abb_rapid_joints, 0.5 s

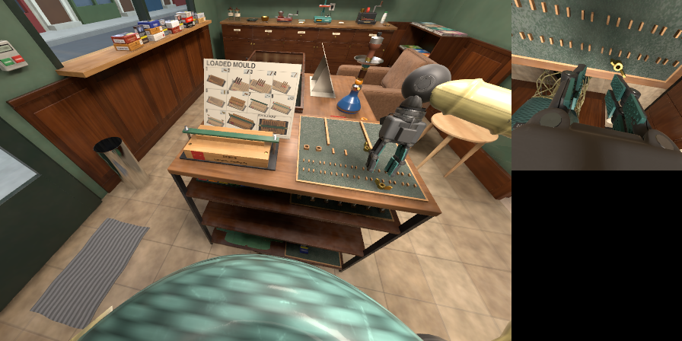R joints 113 68 79 118 119 104 -115, 545 -333 101, -32 6 -94, -20 -98 1, 44. Torso joints 504. Camera 128 10 491, 66 9 -74, 13 -99 0
MoveAbsJ [112.6,67.8,78.8,118.2,119.1,103.7,-115.5], vmax, fine, tool0;
g_MoveTo 44.3;
Set_torso [504.5];

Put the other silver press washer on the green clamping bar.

MoveAbsJ [108.5,58.5,78.4,110.6,101.9,91.9,-123.6], vmax, fine, tool0;
